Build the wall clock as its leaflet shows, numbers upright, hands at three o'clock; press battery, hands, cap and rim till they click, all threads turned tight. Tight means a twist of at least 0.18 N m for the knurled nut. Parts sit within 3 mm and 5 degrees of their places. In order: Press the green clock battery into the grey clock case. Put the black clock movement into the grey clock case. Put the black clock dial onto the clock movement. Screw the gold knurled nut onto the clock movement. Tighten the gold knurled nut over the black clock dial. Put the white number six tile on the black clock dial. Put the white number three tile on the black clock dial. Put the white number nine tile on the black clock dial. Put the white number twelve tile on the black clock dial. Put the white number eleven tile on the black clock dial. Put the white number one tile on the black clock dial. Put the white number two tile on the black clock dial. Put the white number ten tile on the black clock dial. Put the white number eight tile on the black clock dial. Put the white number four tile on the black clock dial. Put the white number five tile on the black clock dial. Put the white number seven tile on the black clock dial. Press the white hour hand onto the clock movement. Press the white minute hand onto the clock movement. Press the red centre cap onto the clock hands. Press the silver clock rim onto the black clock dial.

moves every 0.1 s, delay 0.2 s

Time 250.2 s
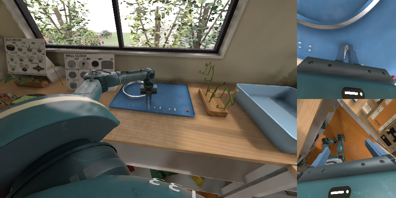C539 R613523229500600499571499430110e607501162 L501618395498600500600502503013e446552345 E545538

L464465494500471500500
L450477491500466500500
L442488490500462499500
L442496489499460499500
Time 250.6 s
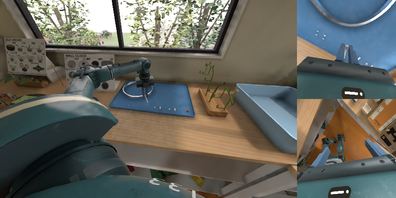C539 R613523229500600499571499430110e607501162 L493602393499600501596501529013e436547343 E545538

L442499489499457500500
L442500490499456500500
L440500490500454500500
L441500490500453500500
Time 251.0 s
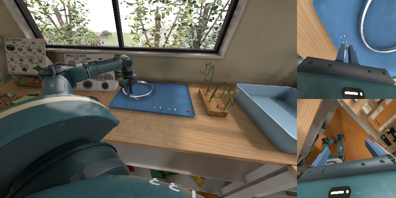C539 R613523229500600499571499430110e607501162 L468599388499600500562500578013e417541332 E545538

L441499490500452500500e474489470
L441499489499453500500e478492471
L442500490500455500500
L440500490500455500500
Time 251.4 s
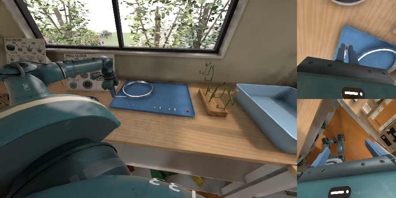C539 R613523229500600499571499430110e607501162 L441599384499600500496500600013e404535319 E545538

L441499490500457500500
L441500490500458500500
L442501490500461500500
L445502490500465500500e494498487
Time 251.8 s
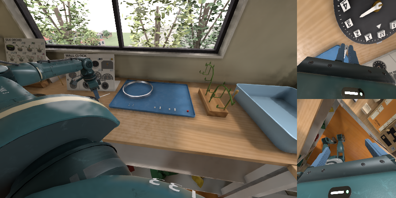C539 R613523229500600499571499430110e607501162 L416599379500600500435500576013e397531307 E545538

L451504492500470501500e495503489
L462507494500477501500e497504495
L476510496500487500500e499502499
L489511498e500502500
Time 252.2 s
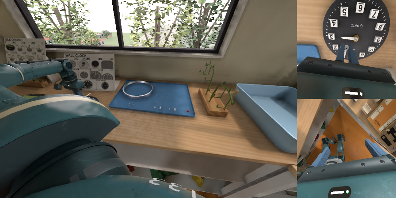C539 R613523229500600499571499430110e607501162 L392600375500600500405500531013e394530301 E545538

L497507500e501500503
Le501499502
hold
hold
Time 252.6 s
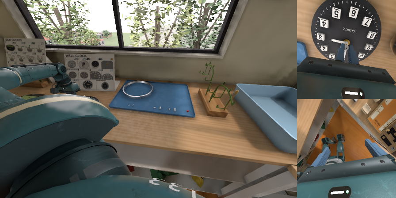C539 R613523229500600499571499430110e607501162 L386605374500600500402500520013e394531301 E545538

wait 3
L500501499
L500501499500501500500
L501503499
L501504500
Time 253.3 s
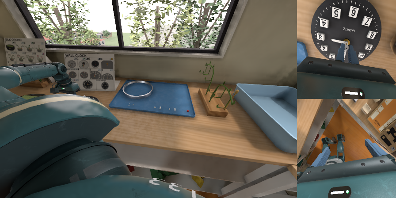C539 R613523229500600499571499430110e607501162 L386604374500600500402500520013e394530301 E545538

L500505500
L500506500
L500506500
L500506500
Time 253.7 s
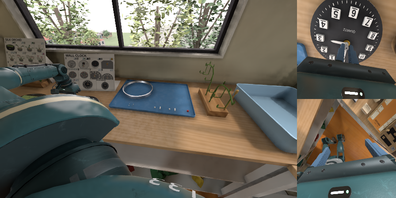C539 R613523229500600499571499430110e607501162 L386606373500600500402500521013e394531301 E545538

L500506500
L500506500
L499505500
L500500500
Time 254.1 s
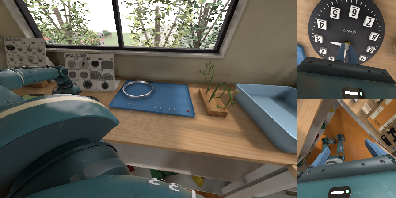C539 R613523229500600499571499430110e607501162 L386609373500600500402500521013e394531302 E545538

hold
hold
hold
hold
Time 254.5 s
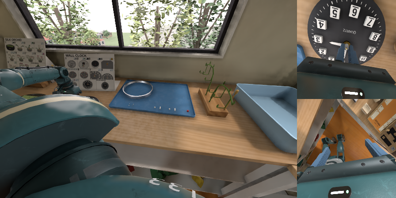C539 R613523229500600499571499430110e607501162 L386609373500600500402500521013e394531302 E545538

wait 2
L499503500
L499505500
L499507500
hold
L500508500
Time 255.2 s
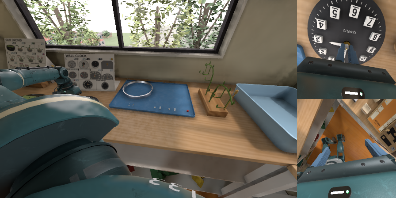C538 R613523229500600500571499430110e606501162 L386609374500600500402500521013e394531302 E545538

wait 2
L500504499
L500501499499500501510
L500500499499500501509
hold
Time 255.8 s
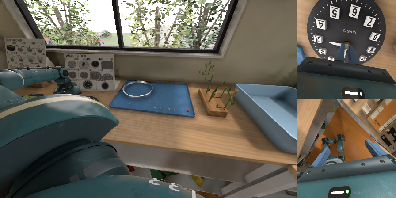C538 R613523229500600499571499430110e607501162 L386609374500600500402500521013e394531302 E545538

L500499500
hold
hold
L501488500
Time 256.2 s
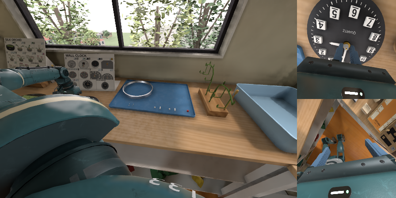C539 R613523229500600499571499430110e607501162 L386609373499600500402499521022e394531302 E545538

L505476500500502500500
L522472499500512500500
L541475499500523500500
L554484499500530500500
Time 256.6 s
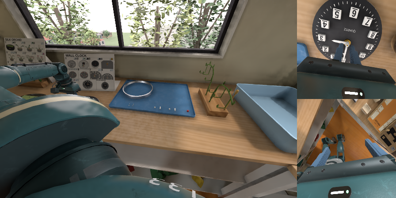C539 R613523229500600499571499430110e607501162 L388603373499600500403499524022e394530301 E545538

L561493499500535500500
L563500499499538500500
L563502498499540500500e506509517
L564502498499542500500
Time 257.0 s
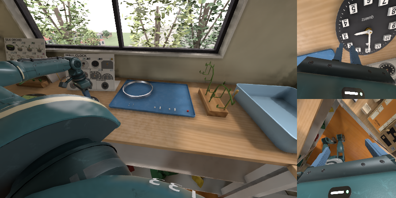C539 R613523229500600499571499430110e607501162 L412597373499600500425499566022e394527300 E545538

L564501499500544499500
L562502498500545499500
L563502498500547500500
L562502499500548500500
